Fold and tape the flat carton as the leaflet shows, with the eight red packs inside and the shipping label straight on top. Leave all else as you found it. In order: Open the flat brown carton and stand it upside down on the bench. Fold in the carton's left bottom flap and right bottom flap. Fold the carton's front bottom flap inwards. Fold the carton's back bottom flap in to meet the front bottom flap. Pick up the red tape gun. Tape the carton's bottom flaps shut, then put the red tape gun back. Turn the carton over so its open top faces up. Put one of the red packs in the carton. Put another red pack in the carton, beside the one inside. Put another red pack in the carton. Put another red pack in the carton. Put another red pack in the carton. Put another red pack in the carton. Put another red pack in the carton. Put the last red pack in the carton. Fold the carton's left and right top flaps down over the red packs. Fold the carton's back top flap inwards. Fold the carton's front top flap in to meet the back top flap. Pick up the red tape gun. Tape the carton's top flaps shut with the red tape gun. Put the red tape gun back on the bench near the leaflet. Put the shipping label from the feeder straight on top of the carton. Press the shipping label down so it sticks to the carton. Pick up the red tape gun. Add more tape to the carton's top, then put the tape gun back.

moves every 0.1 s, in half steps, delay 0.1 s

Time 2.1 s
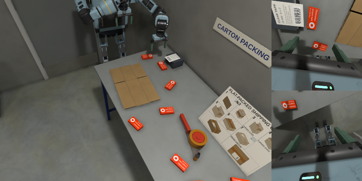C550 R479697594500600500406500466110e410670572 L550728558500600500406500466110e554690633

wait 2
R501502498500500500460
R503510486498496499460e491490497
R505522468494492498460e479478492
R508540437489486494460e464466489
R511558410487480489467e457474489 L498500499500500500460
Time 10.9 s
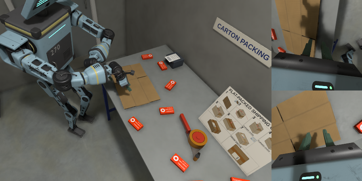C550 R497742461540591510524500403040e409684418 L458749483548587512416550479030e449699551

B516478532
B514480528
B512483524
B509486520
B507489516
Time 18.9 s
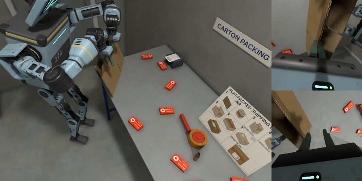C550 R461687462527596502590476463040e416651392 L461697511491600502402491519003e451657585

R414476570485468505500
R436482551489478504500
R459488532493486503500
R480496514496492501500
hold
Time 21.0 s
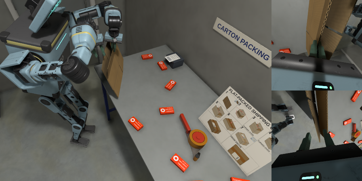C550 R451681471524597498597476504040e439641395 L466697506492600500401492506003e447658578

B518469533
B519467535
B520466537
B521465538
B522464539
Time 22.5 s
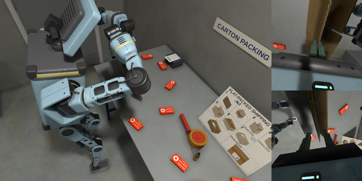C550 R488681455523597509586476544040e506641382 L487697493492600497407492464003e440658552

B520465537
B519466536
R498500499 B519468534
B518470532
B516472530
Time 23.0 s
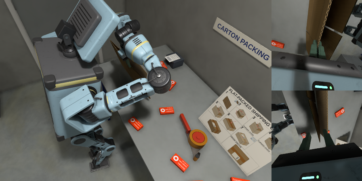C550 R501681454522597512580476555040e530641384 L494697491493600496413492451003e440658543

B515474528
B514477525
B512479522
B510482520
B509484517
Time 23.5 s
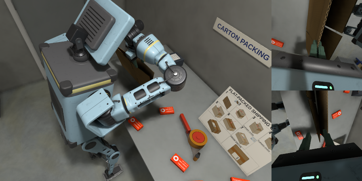C550 R511681454520597514574476563040e548641388 L501698491493600495419491443003e441658536

B508487514
B506490511
B504493508
B502496504
hold
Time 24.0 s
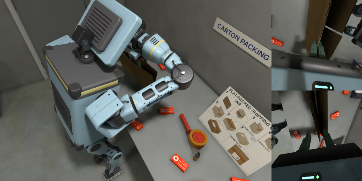C550 R514681454520597515571476566040e554641390 L503698491493600495421491440003e441658534

hold
hold
hold
hold
hold
Le494474498
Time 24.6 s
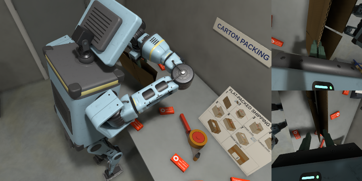C550 R514681454520597515571476566040e554641390 L502698491493600495421491440003e441658534

Le490454497
Le489448494
Le492450491
Le491448488
Le492450487
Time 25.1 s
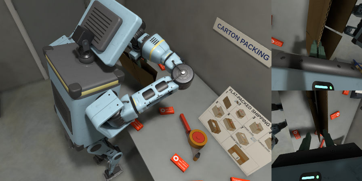C550 R514681454520597515571476566040e554642390 L502698491493600495421491440003e439647532

Le496466489
hold
hold
hold
hold
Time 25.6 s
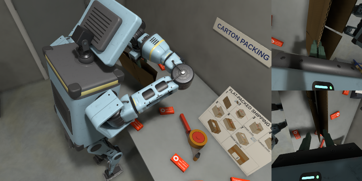C550 R514681454520597515571476566040e554641390 L502698491493600495421491440003e438640530

R500502500
R500514497501500498500
R500530497504502495500
R501546498506502495500
R503554500506502495500
R508556503
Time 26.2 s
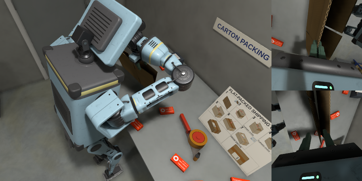C550 R514688454523596518571472564040e556646390 L502698491493600495421491440003e438640531

R511552508
R511544508
R508532506500500500460
R506516505
R505504504
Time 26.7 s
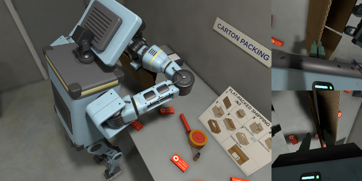C550 R516700456524595518571470564030e557652390 L502698491493600495421491440003e438640531

R505498504
R505498504
R503500502 L502498501
hold
hold
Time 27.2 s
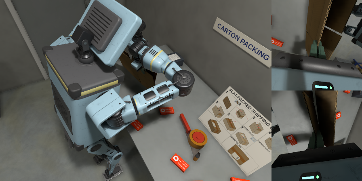C550 R517700457524595518571470564003e557652390 L502698491493600495420491440003e438640530

R500502497496492499500 L503498502
R500504497493484500500 L508498506499500502500
R500508493488468499500 L514500511498498503500
R503508490483452500500 L520502517496498505500
R506508485480440500500 L526502522495500504500
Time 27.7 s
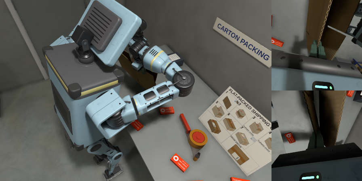C550 R517700456522596517561473574003e557653389 L504698492491599494421489440003e440641530

R512506481477432500500e508504479 L531502526495500504500
R520504477479426502500e512504471 L532502527496500505500
R527500475479426504500 L531502526496498505500
R533500473481426506500 L531504526496498505500
R541494473484426505500 L531500529498500503500e524502485
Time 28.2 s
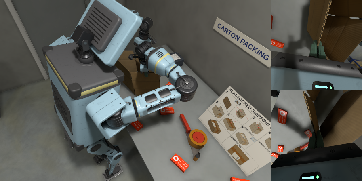C550 R522702451511599509498491600003e561656381 L512699499485598488422481440003e447645527

R546494475485426506500 L529504527496500505500
R551494479485426506500 L528504526496500505500
R552496487485424506500 L520504533498500503500
R546494495488424506500 L507500538500500503500
R534496498492424504500 L491500536503500500500
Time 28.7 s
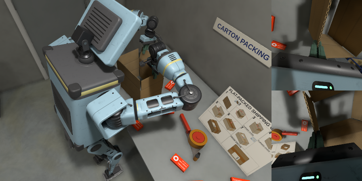C550 R534700446502600503440499580003e563659374 L519699506481597484423475441003e453647524

R526498499496426499500e501502496 L479498532505500496500
R523500502497434498500e500498500 L476498525506500495500
R522500504497444498500 L480498520
R518502503496460499500 L486500515504500498500
R513500502496474499500 L492498511
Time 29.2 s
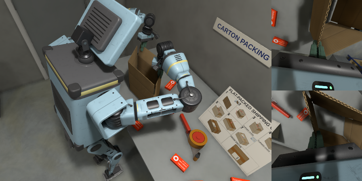C550 R541700447500600502404499529003e563660373 L515699513483597486423478441003e448647528

R504500498496494499500 L496498505
R495500494496514499500 L500500497
R486500492496534499500 L506500489
R480502490496550499500 L512500484
R478506493497564500500 L517504478e518494486
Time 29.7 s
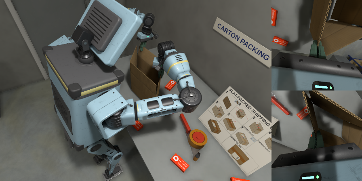C550 R541700447499600501404499529003e563661373 L515699513484598486423479440003e447647528

R478512496497572500500 L519512474e521496486
R484524501497566500500 L518522476
R488532503497554500500e500504507 L516532479
R493530502498534499500 L508530489
R497522500 L502522497
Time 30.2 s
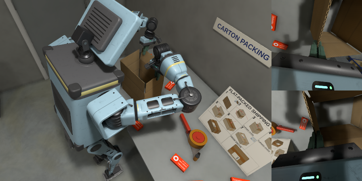C550 R537704446500600501435499576003e563661374 L520704506483598487423478440003e453649525

R500514500 L500514500
hold
hold
R502508501501502498527 L499508502501500498537
hold
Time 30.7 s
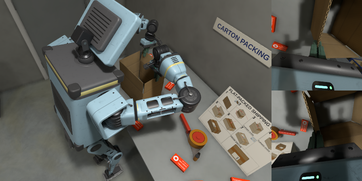C550 R536706446499600500438500579003e563662374 L520706506483598487422478441003e454650525

hold
R500498500
hold
hold
R502492501 L502492501
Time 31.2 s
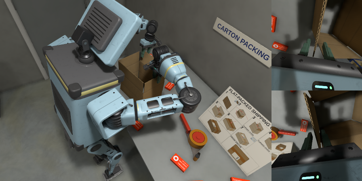C550 R536707446500600500439499579030e563663374 L520707506483598488422479441040e453650525

R502478501 L503474502
R501452498500504500500 L503446500500492500540
R502426494501510506500 L496422495503478500540e492456491
R508430486502528517470 L487426488508454499540e476442495
R518464476504554531500 L472462477511428498540e460448507
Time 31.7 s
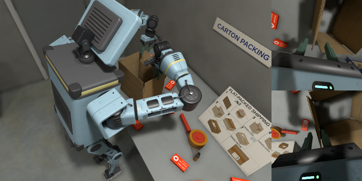C550 R537698446498600500442499581030e563658374 L520696506485598487427480435062e452645524

R526494469506570542500 L464494468513412500533e452462514
R529502469506574545500 L463500467513404500500e452464511
R528500473506578545500 L463496467514402498500e452458504
R515516484505578546500 L460500467514402498500e458458499
R502534497507578548500 L457500467514400498500e464454491
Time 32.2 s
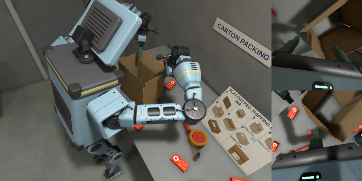C550 R543693439468593517503484599000e565663355 L511691498495600492495491400110e440632526

R496548509508578546500 L463516472511412498500e473462489
R491554516506578545500 L473540479508436499500
R490554517504566541500 L484558488504460501500
R492538514504548528500e487520460 L494552495
R496520509504528515500e493506480 L500534497500496500500
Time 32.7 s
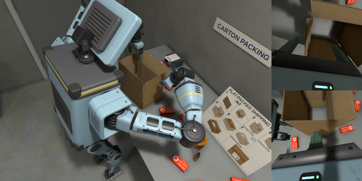C550 R542706441456573552574497567000e561675335 L503700492500600500561500420110e436626524

R494506508 L504514495
R492500511 L510502487
R487494518 L517496480
R483498522 L522498474497500498500
R479502527 L524498468492500494500
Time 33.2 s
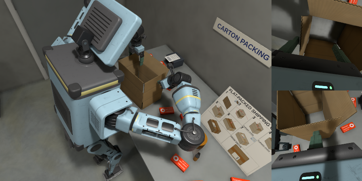C550 R540707444457571556579500561000e562676336 L505703489500600500561500421110e439627523

R477508530 L525500467487500490500
R475514533 L527504468487500490500
R473522532 L527512468486500489500e509510502
R477530530 L526518469486500489500
R479536524 L523524472490500490500
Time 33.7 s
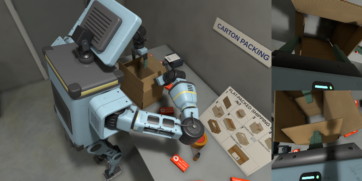C550 R534709452457571556579499561000e563677344 L511704481507599491561488421110e442629523

R485540516e501510518 L521532476493500492500
R490538510 L517540478498500499500
R496534505 L516550482508500506500
R499526502 L512554487514500511500
L507554490516500512500
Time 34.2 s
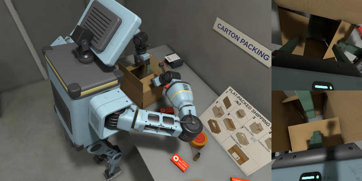C550 R530718456457570557579499561000e563680348 L516713474507599491561488421110e453633518

R501508498 L504544495513500510500
L500534497508500506500
L499520502505500504500
L499510502
hold
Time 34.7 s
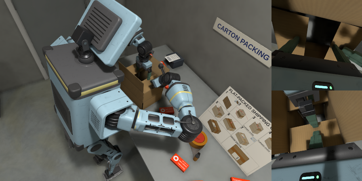C550 R530719456457571556579500561000e564681348 L517720473500600501561500421109e459634513

hold
R506494489503500502540
R511484473507500508540
R519470449515498514540
R521460428522498517533
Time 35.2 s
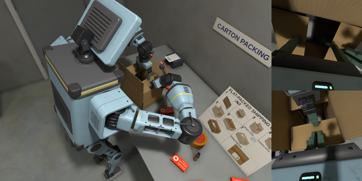C550 R531717453455568558579500561015e563681344 L517721473500600500561500421109e459634513

R514456412526498519500
R496456406527496521500
R464466412527496521500
R435478431523498520500
R430488467516498515500
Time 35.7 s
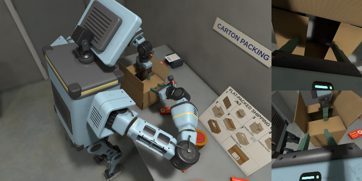C550 R529706429443542571578500563048e550681311 L517721473500600500561500421109e459635513

R439492504511498508500e496500495
R451496531
R460498543
R468500539
R475502529499500502460
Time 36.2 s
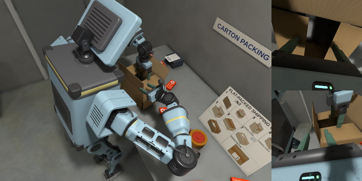C550 R516704432441534573577500563048e551682314 L517721473500600500561500421109e459635513

R488500516500500500460
R496500505500500500460
hold
hold
hold
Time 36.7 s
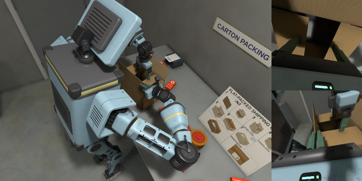C550 R512704436440534573577500563003e553684319 L517721473500600500561500421109e459635513

hold
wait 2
R505502504496500505500
R510502507490500513500
R518504513478502526500
R522506517469502537500e515506534
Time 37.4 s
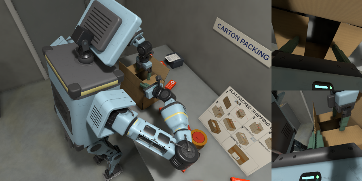C550 R513704437438534570577509564003e555685322 L517721473500600500561500421109e459635513

R527512521461502548500e517510543
R529518525456502555500e517516548 Le500496497
R529526525454502558500e514522548
R526530522454502558500e508532546
R521534518457502553500e501544538
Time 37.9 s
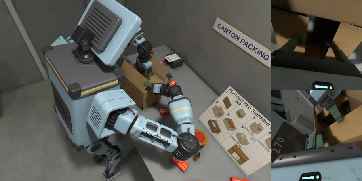C550 R520708442423526558559564549003e559690334 L517721473501600500561500421110e459634513

R516532512465502543500e493550530
R510526507474502531500e491542518
R505520504484502518500e493526510 L498502503
R502514501491502508500e496514502 L498486503
L498464503
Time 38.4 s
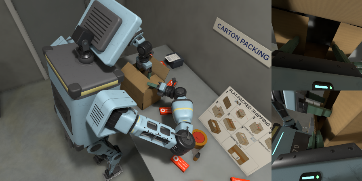C550 R523713445416515553535589530003e557698339 L517720473500600500561500421110e459633513

L499430502500502500500
L503404500500512500500e476458492
L509410494500548500500
L513434490500584500466
L517458488499606502500e512516501
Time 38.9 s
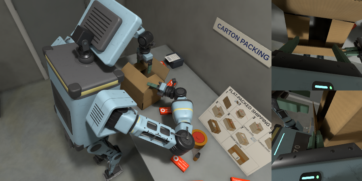C550 R523713445417515553535589529003e557698339 L518702473501600500548500412110e454627513

L521468488500612500500e517518498
L529474495500614500500e522522494
L544480505500608500500e529528492
L572488527500592500500e542536481
L591504546500570500500e551544473
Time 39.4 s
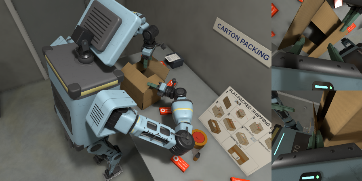C550 R523713445417515553535589529003e557698339 L527693471500600499444499417076e462635511

L573532540501544498500e540540477
L542562524501524498500
L517564510501510498500
L506548505
L500526500
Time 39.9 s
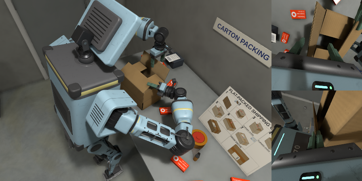C550 R523713445417515553535589529003e557698339 L540704479500600500423500437076e469645508

L500508500500500500500
hold
hold
L496496495
L488492489
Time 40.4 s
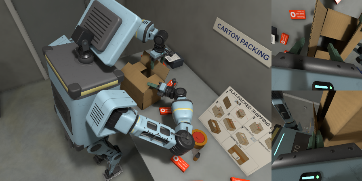C550 R523713445417515553535589529003e557698339 L540705479500600500423500437076e469645508

L474486481
L463484472
L455490463e481474508
L451498458
L453510459
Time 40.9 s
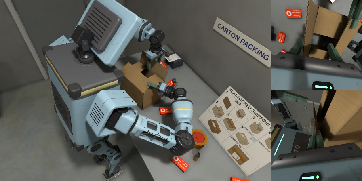C550 R523713445417515553535589529003e557698339 L532703473500600500423500437076e465641511

L456522462
L461532468
L468538473
L474544478
L482544484e504508501
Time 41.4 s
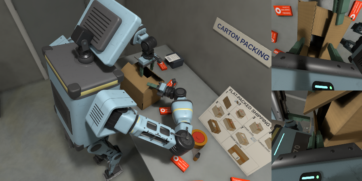C550 R523713444416515553534589529003e557698339 L521709463501600501423501436076e463641513

L490534490e506508499
R502506501501500498513 L495522496
L498514499
L500512500
hold
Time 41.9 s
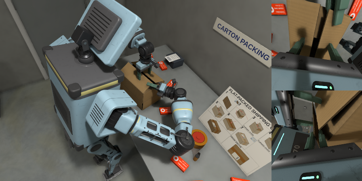C550 R523714445416515553535589529016e557698339 L518713461500600500423500437076e463642513

hold
hold
R503500500
R512500487
R525500471e491506476
R539500452501500498500e487502460
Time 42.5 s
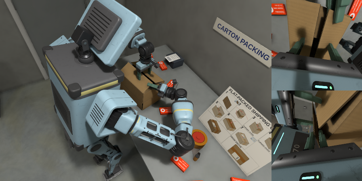C550 R526714442417515553535589529016e556698337 L518714461500600500423500437076e463642513

R549496439503500492540 L502512501500500500493
R543484443509494472540 L502522501
R531476456517488450538 L502532501
R521468468521486438500 L503536502
R517466475523486432500 L503536502
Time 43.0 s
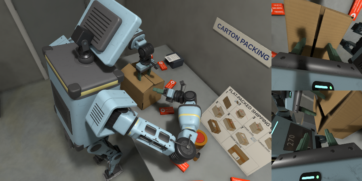C550 R535709428422535551559570542061e555691326 L519717461500600500423500436068e464644513

R517466478523484430500e502452474 L502528504
R518464479522484431500e499452474
R518464479522486434500
R517464480521486438500
R512474487515490454500
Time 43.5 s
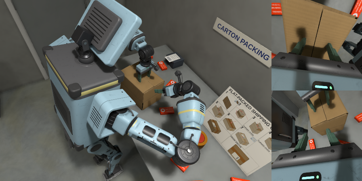C550 R539700423445564553578519559061e555681320 L519719461500600500423500436068e464645513

R510482493510494470500
R507492498505496486500
hold
hold
hold
R504506498494510505500 L500492503
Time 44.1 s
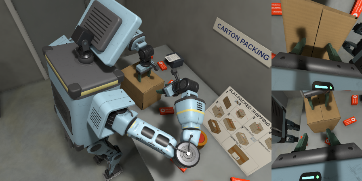C550 R541697421455571555577500564061e554678317 L519719461500600500423500436068e464645513

R512514494486520512500 L500470503
R525524487477538520500 L502438501e489466494
R536534479468554529500 L499414504e482452494
R542540474462564534500 L491406516500496500500
R543544473457570537500 L475418533498488499500
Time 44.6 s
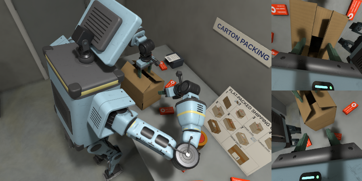C550 R547703418460574554591524533061e552677314 L518704462500600500423500436069e460636513

R543544473457570537500 L448450569496476495500
R543546473457572537500 L424482598494468491500e385492579
R543546473455572539500 L411500611494464491500e366504581
R542544471457570537500 L410502610494462491500e360516569
R543544470457570537500 L412512606496462492500e358528558
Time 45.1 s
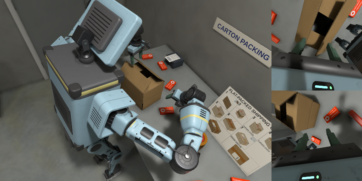C550 R558714411466581547578553466061e551677312 L503695481507600497439502421069e437634528

R543544470458572539500 L414524608496462492500e358542545
R543546473467578537500 L415540606495464494500e358556535
R545540477476580535500 L418548601496466492500e364564520
R544544475480584533500 L423560595495468494500e378570508
R546542475480584533500 L432560584496470495500e394564498
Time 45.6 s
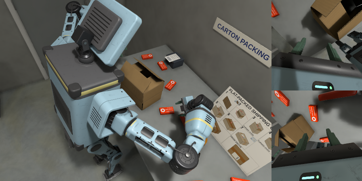C550 R571726403467584544506548412061e550677311 L478704512517598496472501404069e392650539

R547544475480582533500 L451550558498478496500e425548493
R548540476483584532500 L472530537500488497500e455528493
R548544473483584532500 L487516518500494500500e481508496
R545544474481582531500 Le496502499
R544540475481578531500
